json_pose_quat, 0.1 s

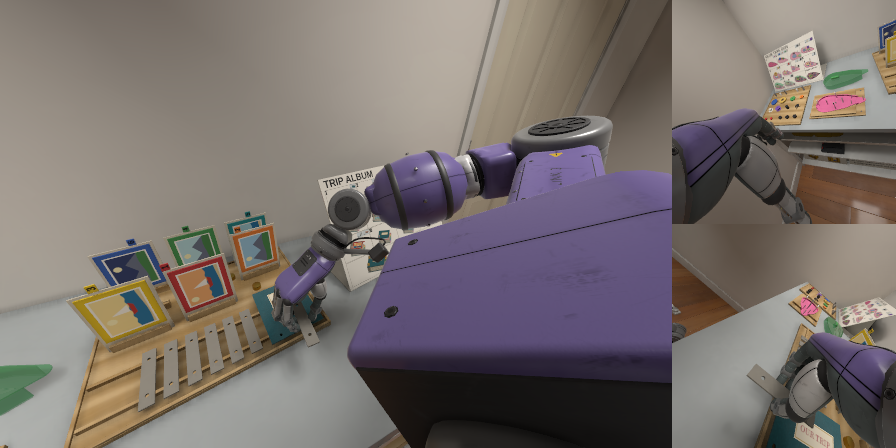R 316 -317 92, 3 2 -100, 53 84 4, 18, tips 15 29 124, 21 63 125, 4 62 125, -12 60 122. L 290 380 362, 0 0 -100, -100 0 0, 96, tips 15 12 123, 21 -106 124, 4 -106 125, -13 -107 122. Base. Head -65 30. Camera 140 -82 464, 36 -79 -50, -91 -42 0
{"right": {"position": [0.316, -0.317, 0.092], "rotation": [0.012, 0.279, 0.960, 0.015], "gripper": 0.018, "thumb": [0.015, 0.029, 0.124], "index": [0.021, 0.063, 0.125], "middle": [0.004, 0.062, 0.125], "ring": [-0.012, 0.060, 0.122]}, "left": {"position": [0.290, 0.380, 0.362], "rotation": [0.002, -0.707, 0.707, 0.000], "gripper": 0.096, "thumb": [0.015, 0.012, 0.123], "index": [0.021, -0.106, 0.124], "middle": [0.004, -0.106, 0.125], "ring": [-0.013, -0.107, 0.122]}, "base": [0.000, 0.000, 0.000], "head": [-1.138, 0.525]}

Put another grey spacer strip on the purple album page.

{"right": {"position": [0.263, -0.364, 0.095], "rotation": [0.006, 0.275, 0.961, 0.015], "gripper": 0.004, "thumb": [0.016, 0.037, 0.122], "index": [0.020, 0.059, 0.124], "middle": [0.004, 0.060, 0.124], "ring": [-0.012, 0.059, 0.122]}, "left": {"rotation": [0.002, -0.707, 0.707, 0.001]}}
